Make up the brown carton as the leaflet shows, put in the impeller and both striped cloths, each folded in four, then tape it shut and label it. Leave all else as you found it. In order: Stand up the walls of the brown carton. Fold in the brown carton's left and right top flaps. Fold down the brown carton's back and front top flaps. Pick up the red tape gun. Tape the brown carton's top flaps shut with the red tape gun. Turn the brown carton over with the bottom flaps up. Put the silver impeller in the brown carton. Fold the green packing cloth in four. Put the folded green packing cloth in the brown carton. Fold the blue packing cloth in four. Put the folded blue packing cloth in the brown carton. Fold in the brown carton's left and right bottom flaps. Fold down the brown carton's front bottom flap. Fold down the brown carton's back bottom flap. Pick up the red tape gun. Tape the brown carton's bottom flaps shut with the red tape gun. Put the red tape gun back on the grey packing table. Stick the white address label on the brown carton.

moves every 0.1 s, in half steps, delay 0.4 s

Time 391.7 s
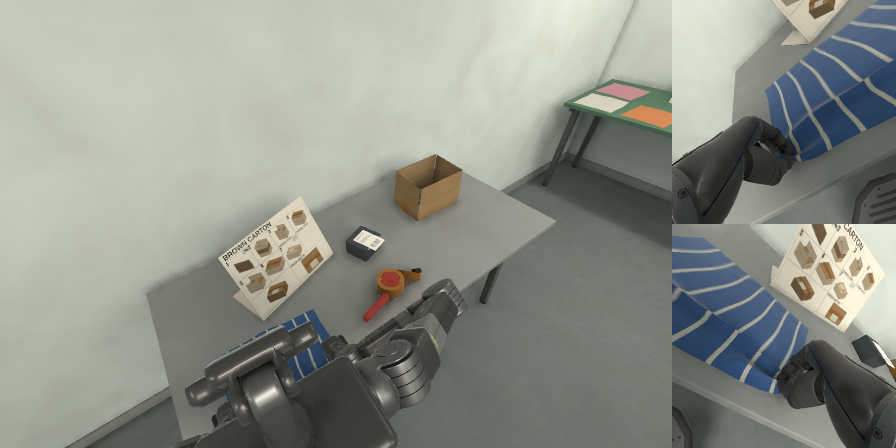C542 R473768370496600506449493585000t513547621i517557626m503554624r487550622l473551610e557698376 L405768327499600502554502416000t518455622i524441625m505443625r487447622l472445609e348705273

R492470511493500496500 L489466517495500497500
R492470514493500496500 L489466519495500497500
R492470518493500496500 L488466521495500497500e490472515
R490474522495500497500 L487468525495500497500
R487474523495500497500 L485472528495500497500l500501500
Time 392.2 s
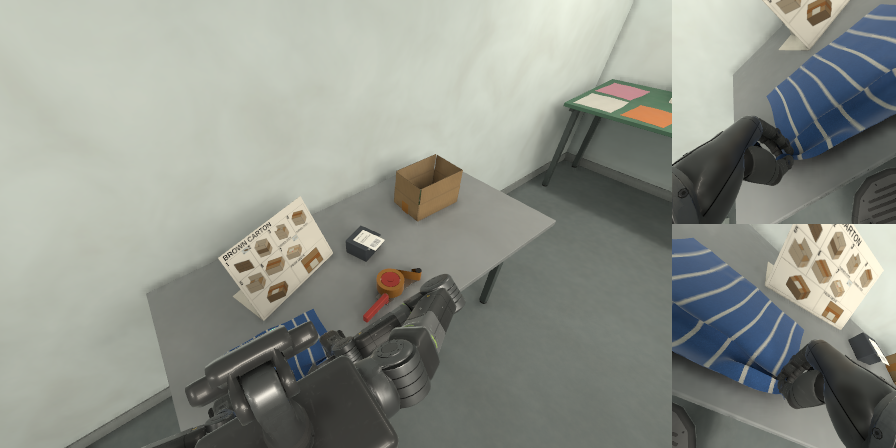C542 R472762372499600502452498588000t513547621i517557626m503554624r487550622l473551610e556696378 L404761328501600498552498414000t518455622i524441625m505443624r487448622l472445609e346701274

R487476525495500497500 L484472530495500497500
R486476526495500497500 L482474533495500497500
R485480528493500496500 L478476536496500495500
R484482530493500496500 L477480538496500495500
R483484532495500497500 L477482538495500497500
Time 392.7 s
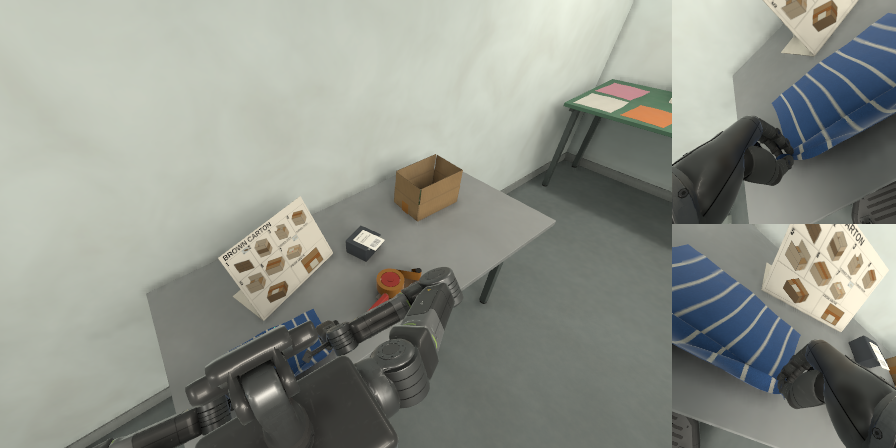C542 R470756376502600497452504587000t513547621i517557626m503554624r487550622l473551610e555691381 L401754334504600494551493415000t518455622i524441625m505443625r487448622l472446609e343695277

R483484532495500497500 L479484539495500497500e498476517
R482488533495500497500 L478488540495500497500
R482492533493500496500 L477490542495500497500
R482494533493500496500m502491496 L477494542495500497500
R482494533495500497500 L477494542495500497500
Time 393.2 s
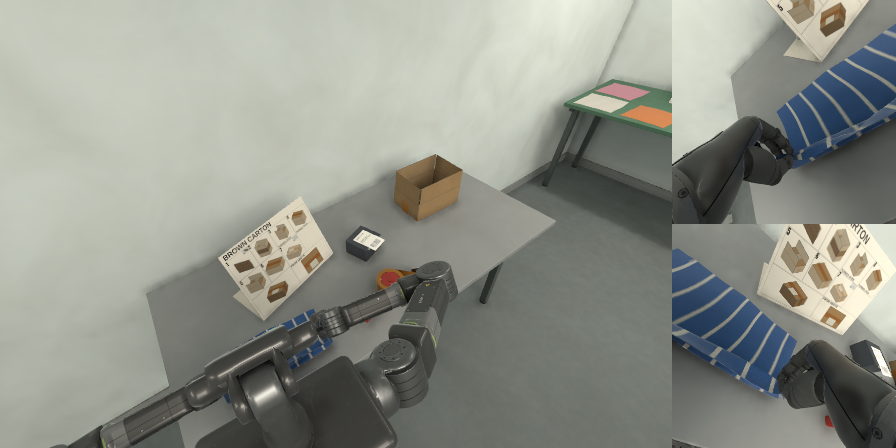C542 R466752383505600492452509587000t513547621i517557626m503554624r487550622l473551610e553687383 L396749343506599489551487415000t518455622i524441625m505443624r487448622l472446609e342690279

R483498534495500497500r500499500e482490513 L476500539
R483502534495500497500 L476502539497500496500
R484502533495500497500 L478504540496500495500
R484504530495500497500 L478506540495500497500
R484508530495500497500 L480512537495500497500e508496523
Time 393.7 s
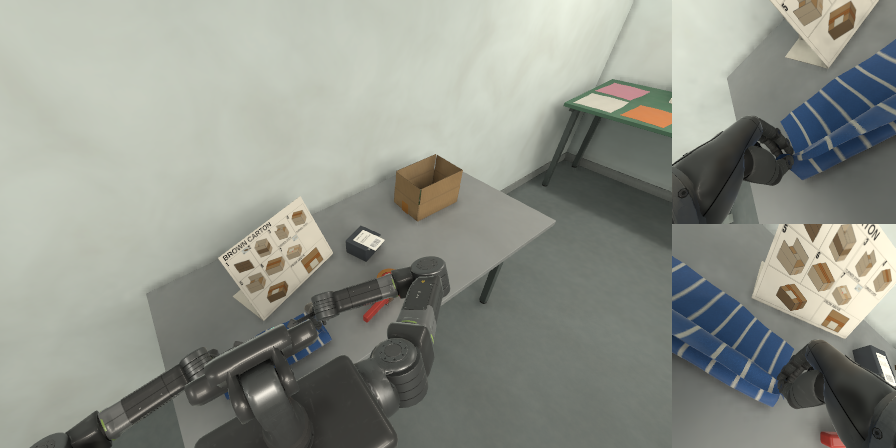C542 R462750391508599486452516586000t513547621i517557626m503554624r487550622l473551610e549685386 L391747353509598484551482416000t518455622i524441625m505443624r487448622l472446609e342686283

R485512528495500497500 L480516532496500498500
R485512528495500497500 L480516532496500498500
R487514525495500497500 L484516530496500498500
R488514521495500497500 L486516526496500498500
R493514517 L487518520496500498500
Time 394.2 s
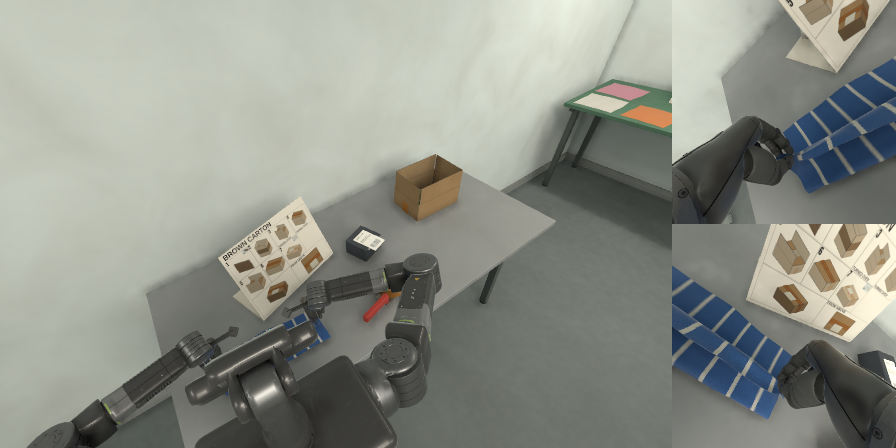C542 R458752399510598481453521585000t514547621i517557626m503554624r487549622l473551610e544685388 L385750363512597480550477417000t518455622i524441625m505443624r487448622l472446609e344686288

R492516514496500498500 L488520518496500498500
R494512511496500498500 L490516515
R496506507 L495508509498500499500
hold
R501498498
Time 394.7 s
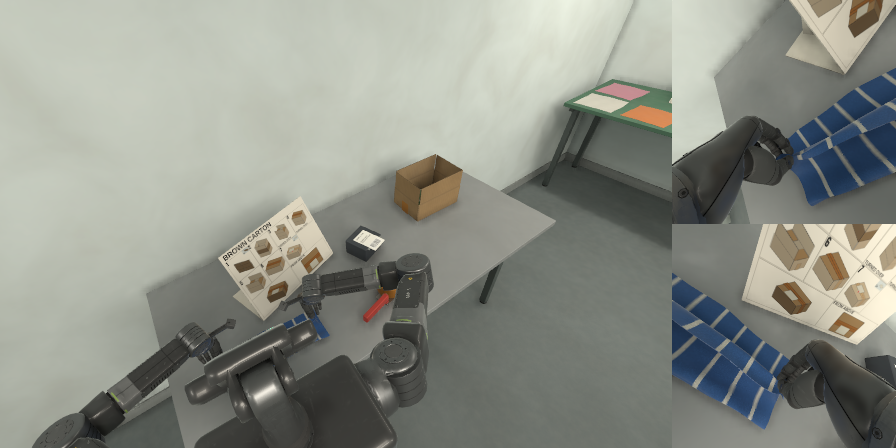C542 R455756405512597477453526584000t514547621i517557626m503554624r487549622l473551610e539686390 L381754369514596477549473417000t518455622i524441625m505443624r487448622l472446609e346687292

hold
hold
hold
hold
R502498496
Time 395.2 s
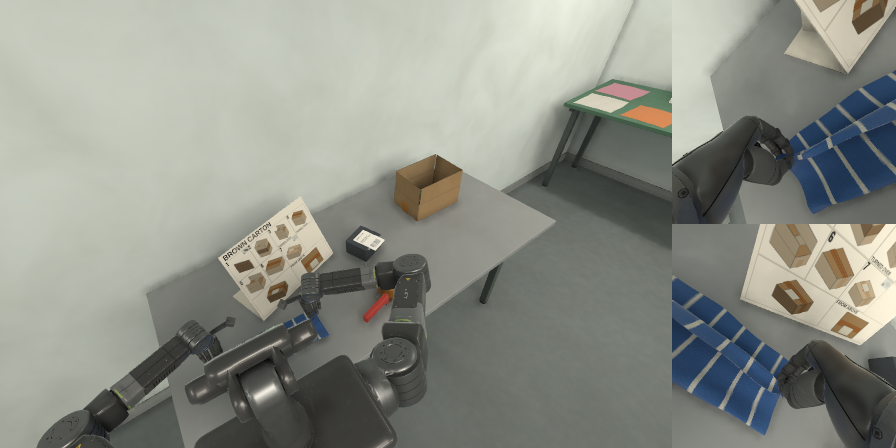C542 R454757406513596476453528584000t514547621i517557626m503554624r487549622l473551610e537686390 L380756371514596476549472418000t518455622i524441625m505443624r487448622l472446609e347688294

hold
hold
hold
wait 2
Li496520492
Lm500507497
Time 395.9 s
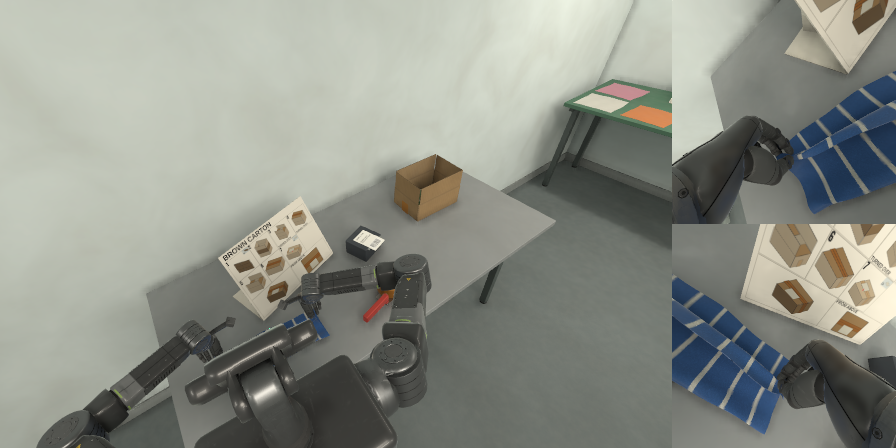C542 R455758406513596476453528584000t514547621i517557626m503554624r487549622l473551610e537687390 L380756371514596476549472418000t518455622i524441625m505444624r487448622l472446609e347688294

hold
Lt502474486
R500500500496500498500 L500500500498500499500
R497504505490500492500 L498506504495500497500t502473486m500506497
R494508511483500489500 L493512508489500494500i498521491m500507497
R492510514479500488500 L492516510488500493500r500501500l500501500
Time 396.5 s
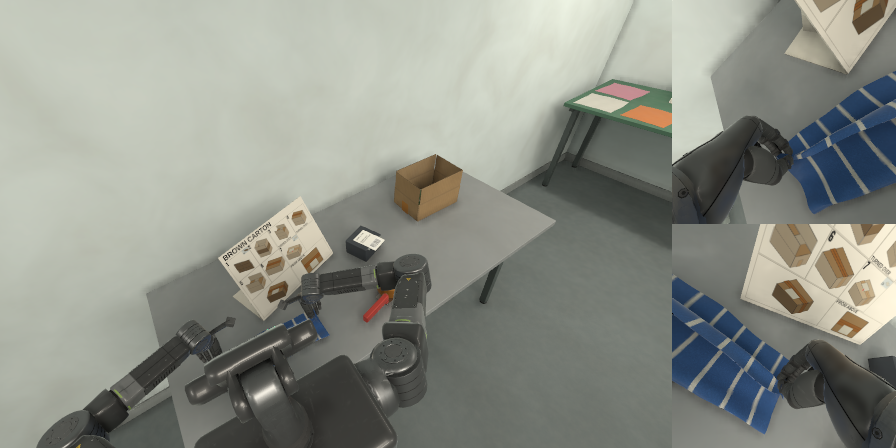C542 R455758406513596476453528584000t514547621i517557626m503554624r487549622l473551610e537687390 L380756371514596476549472418000t518455622i522441626m504445624r487448622l472446609e347688294

R492510514477500487500 L493516512489500491500i499522491
R492510514477500487500 L494514511489500491500t503473485
R493510512477500487500i502478491 L495514509488500493500
R495510509479500488500 L494514506489500494500i491518493r500501500l500501500
R496510507481500489500 L497514505489500494500t502479488i490515494m501505498
